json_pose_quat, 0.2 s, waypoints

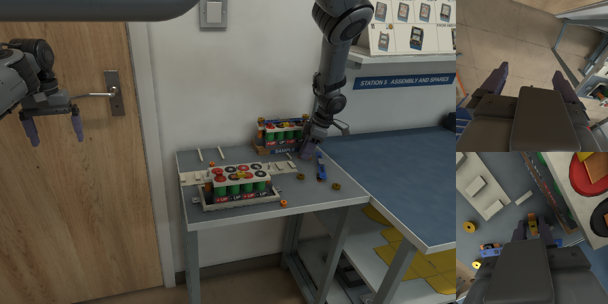R 405 -609 21, 12 23 -97, 89 -46 0, 28. L 419 146 174, 0 0 -100, 0 -100 0, 94. Base. Camera -325 -77 507, 83 -27 -49, -30 -95 2
{"right": {"position": [0.405, -0.609, 0.021], "rotation": [0.069, -0.848, -0.513, -0.110], "gripper": 0.028}, "left": {"position": [0.419, 0.146, 0.174], "rotation": [0.000, -1.000, 0.000, 0.000], "gripper": 0.094}, "base": [0.000, 0.000, 0.000]}

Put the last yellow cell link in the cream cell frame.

{"right": {"position": [0.405, -0.609, 0.017], "rotation": [0.069, -0.846, -0.517, -0.112]}, "left": {"position": [0.418, 0.145, 0.174]}, "base": [0.000, -0.001, 0.000]}
